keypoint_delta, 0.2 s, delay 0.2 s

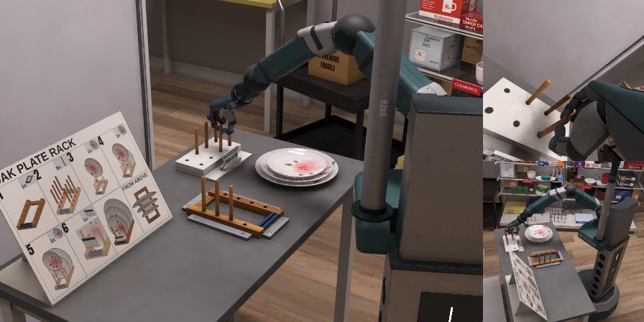R -61 847 1865, -6 100 6, -71 -9 70, 4, tips 17 30 106, 19 56 108, 6 43 74. Base. Camera 939, 0 45 89, 100 0 0

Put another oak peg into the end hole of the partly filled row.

R500482499498500503504501497t500505499i501495498m500500498
